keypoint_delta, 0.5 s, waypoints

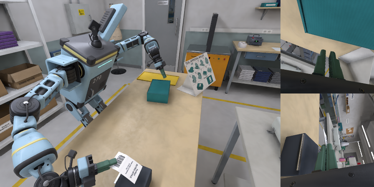R -113 500 332, 87 15 47, 14 -99 6, 0. L 183 470 1049, 40 85 -35, 38 19 91, 9. Base. Camera 650, -1 51 86, 100 2 0

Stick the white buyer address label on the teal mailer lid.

R539476565499496502498505502 L504496495491508515489508506 B500500500
